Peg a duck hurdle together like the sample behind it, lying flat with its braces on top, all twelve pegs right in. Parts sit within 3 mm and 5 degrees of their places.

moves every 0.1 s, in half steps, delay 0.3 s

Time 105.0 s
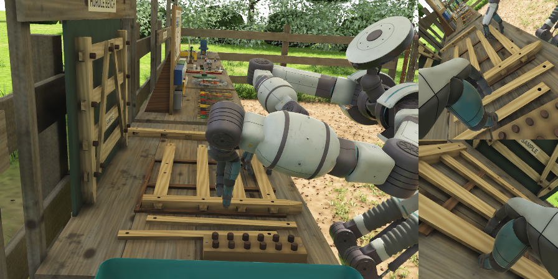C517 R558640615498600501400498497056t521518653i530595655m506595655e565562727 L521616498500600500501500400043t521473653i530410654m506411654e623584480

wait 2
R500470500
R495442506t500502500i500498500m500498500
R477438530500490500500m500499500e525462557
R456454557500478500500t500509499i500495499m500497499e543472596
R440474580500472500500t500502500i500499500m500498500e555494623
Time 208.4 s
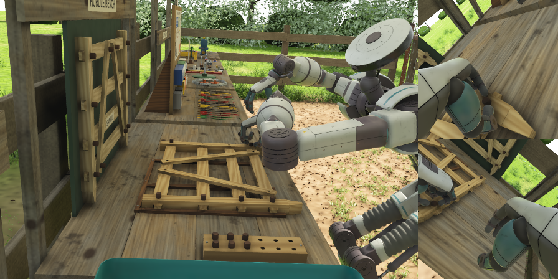C517 R569609741500600501402500481052t521522653i530594655m505594655e686583810 L557640688497600501585503447012t524465633i526420635m509446588e565601559

L499470498
L499442488m499499501e495464491
L497444453e505464455
L492466417e519478417
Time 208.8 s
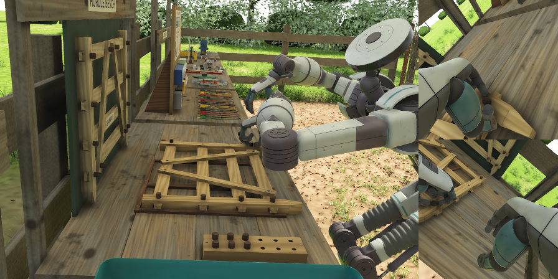C517 R569609741500600501402500481052t521522653i530594655m505594655e686583810 L557640688498600501585502447011t524464633i526420635m509446592e565600559

L489486393e533494394
L487496385e544500383
L487500387e553500382
L490502388e559498389
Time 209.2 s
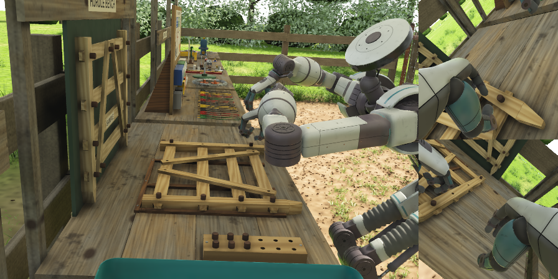C517 R569609741500600500402500481052t521522653i530594655m505594655e686583810 L556630676497600501585503447012t524464633i526419635m508445593e568595544

L490502388e566498391
L487502387e571496395
L487500385e578494398
L487500385e585492400
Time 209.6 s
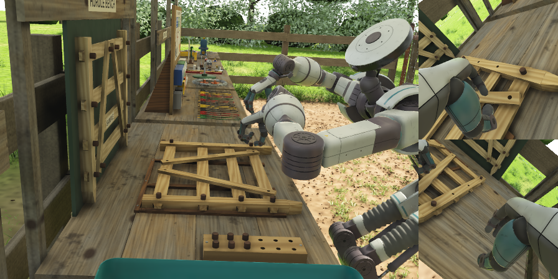C517 R569609741500600500402500481052t521522653i530594655m505594655e686583810 L553630652497600501585503447012t524464633i526419635m508445593e581595519

L489500386e590490409
L490502388e592488416
L487502387e596486422
L487500387e597486427
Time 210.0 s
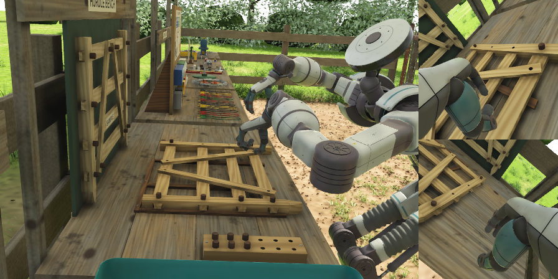C517 R569609741500600500402500481052t521522653i530594655m505594655e686583810 L551630628497600501584503447012t524464633i526419635m508445593e599593497

L487500387e598486436
L487500387e596484444
L487502387e594482451
L489502386
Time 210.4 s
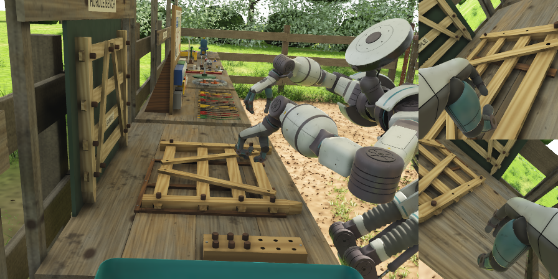C517 R569609741500600500402500481052t521522653i530594655m505594655e686583810 L548630603498600501584503447012t524464633i526419635m508445593e620591481

L489500386
L487500387
L487502387
L487502387
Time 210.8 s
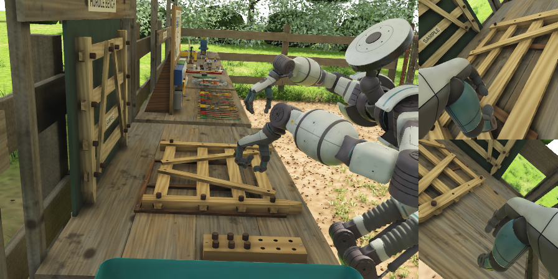C517 R569609741500600500402500481052t521522653i530594655m505594655e686583810 L545631579498600501584503447012t524464633i526419635m508445593e640587472

L489500386
L490502388
L488500389
L487500387
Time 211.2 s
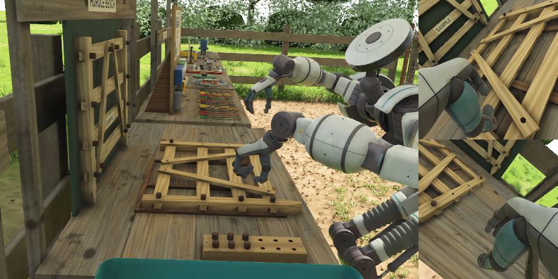C517 R569609741500600500402500481052t521522653i530594655m505594655e686583810 L543631555498600502584503447012t524464633i526419635m508445593e656584467

L489502386
L489502386
L489500386
L487500387
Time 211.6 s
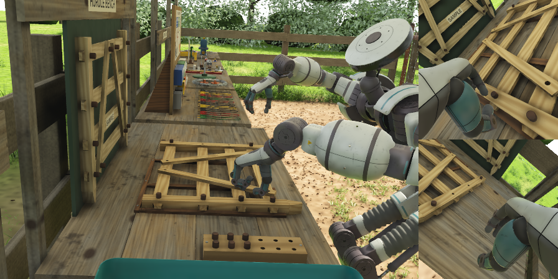C517 R569609741500600501402500481052t521522653i530594655m505594655e686583810 L540631531498600502584503447012t524464633i526419635m508445593e666582466

L488500389
L490502388498500499500
L489502386
L489502391
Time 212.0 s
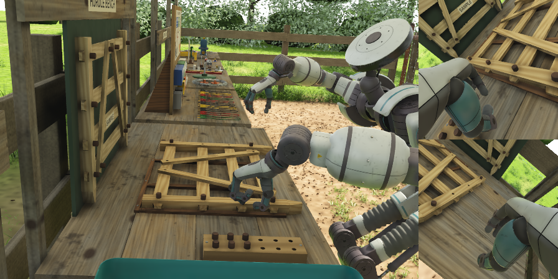C517 R569608741500600501402500481052t521522653i530594655m505594655e686583810 L537631507498600502584503446012t524464633i526419635m508445593e669581465

L489502407
L492500431
L496500464e496496499
hold
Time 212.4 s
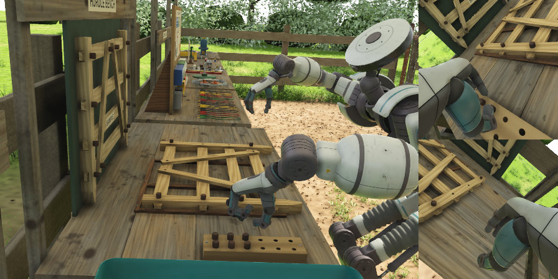C517 R569608741500600501402500481052t521522653i530594655m505594655e686583810 L535631483498600502584502446012t524464633i526419635m508445593e668582465

L500498500
hold
L500502500
L500516500
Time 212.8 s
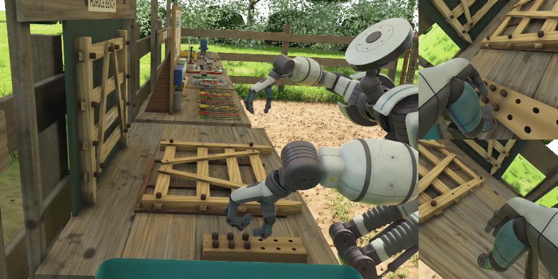C517 R569608741500600501402500481052t521522653i530594655m505594655e686582810 L534631476498600501584502446012t524464633i526419635m508445593e667581465

L500530500
L501536502
L501534502
L500530500
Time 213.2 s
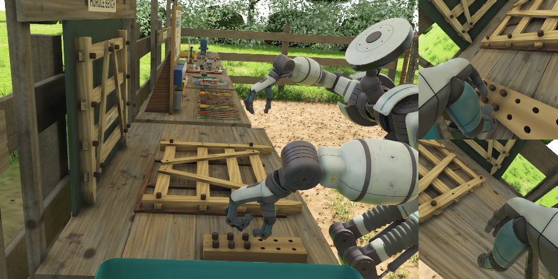C517 R569609741500600501402500481052t521522653i530594655m505594655e686582810 L534633476498600501584502446012t524464633i526419635m508445593e667581465

L500526500
L500516500
hold
hold
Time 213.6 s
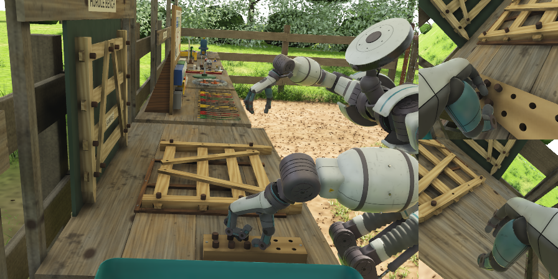C517 R569609741500600501402500481052t521522653i530594655m505594655e686582810 L534641476498600501584502446012t524464633i526419635m508445593e667582465

Lt500499500i500502500
Lt501495500i501505500
hold
Lt500497500i501505500
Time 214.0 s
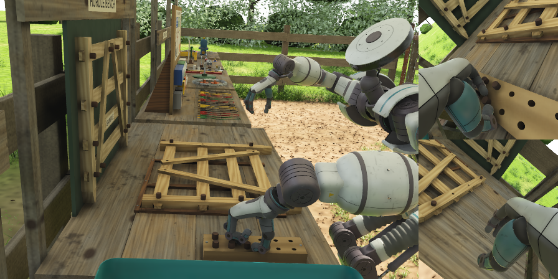C517 R569608741500600501402500481052t521522653i530594655m505594655e686582810 L534642476498600501584502446012t524464633i526419635m508445593e667582465

Lt500498500i501505500
Li500505500
Lt500501499i500501499m500500499
Lt500499498i500502498m501500496
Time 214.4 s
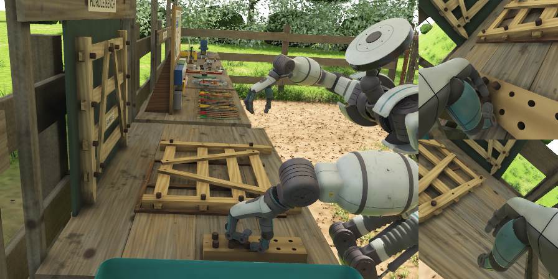C517 R569609741500600501402500481052t521522653i530594655m505594655e686582810 L534642476498600501584502446005t524460634i527425636m508445593e667582465

hold
Lt500496499i500504499m500500496
Lm500500496
Lm500500496
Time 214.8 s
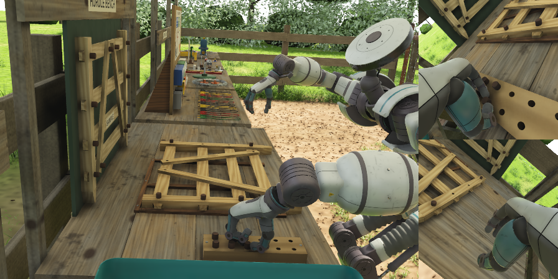C517 R569609741500600501402500481052t521522653i530594655m505594655e686582810 L534642476498600501584502446005t524461633i527427635m509445591e667582465

Lt501496499m500500496
L500496500m500500496
L500480500m500500496
L500460500
